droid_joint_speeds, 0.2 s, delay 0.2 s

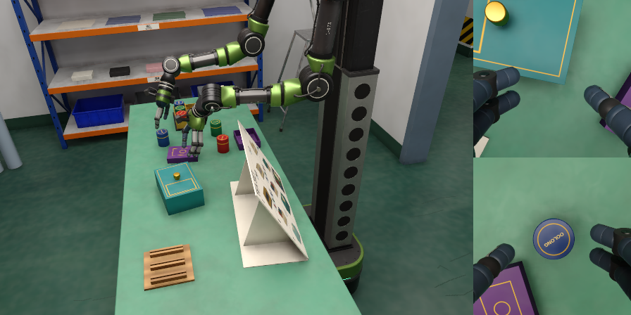R joints 1 15 69 36 -62 91, 638 -196 123, 26 -13 -96, -34 -94 4, 66, tips 0 -42 145, 12 41 146, -12 41 146. L joints -12 -1 91 31 -56 101, 545 100 139, 36 11 -93, 29 -96 0, 57, tips 0 38 146, 12 -36 146, -12 -36 146. Torso joints 819. Base. Camera 592 1314 867, -15 -82 -54, -98 21 -5

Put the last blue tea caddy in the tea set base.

[0.01, 0.06, -0.27, 0.08, 0.16, -0.16, 0.43, 0.000, 0.000, 0.000, 0.000, 0.000, 0.000, 0.000, 0.000, 0.000, 0.00, 0.00, 0.00, 0.00, 0.00, 0.00, 0.55, 0.000, 0.000, 0.000, 0.000, 0.000, 0.000, 0.000, 0.000, 0.000, 0.000, 0.000, 0.000, 0.00]
